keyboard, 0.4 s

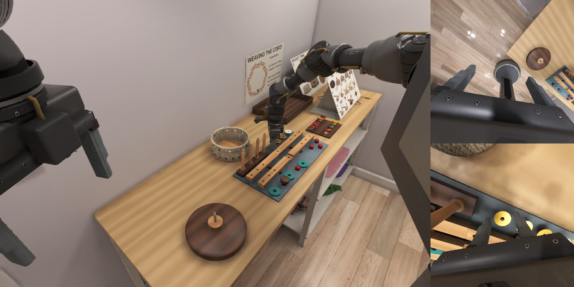R 257 720 987, 1 100 0, 9 0 100, 49. L -179 201 178, 0 100 0, 28 0 96, 110. Camera 1552, -3 58 82, 100 5 0

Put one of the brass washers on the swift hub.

R> x40
